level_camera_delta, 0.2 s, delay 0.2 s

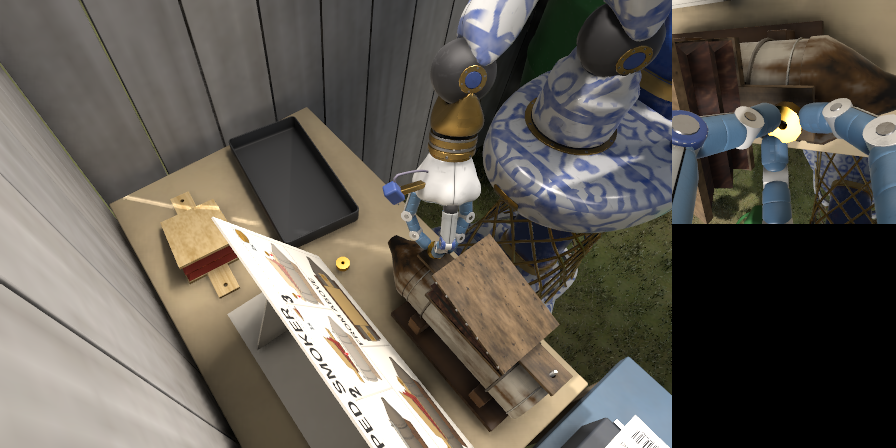R 145 558 330, 0 92 -39, -1 39 92, 15, tips 0 -11 143, 12 12 145, -18 3 146. Base. Camera 719, -1 83 55, 100 1 0

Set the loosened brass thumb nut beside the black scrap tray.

R501501498497407499485t500513492i482480486m530494483 B500500500
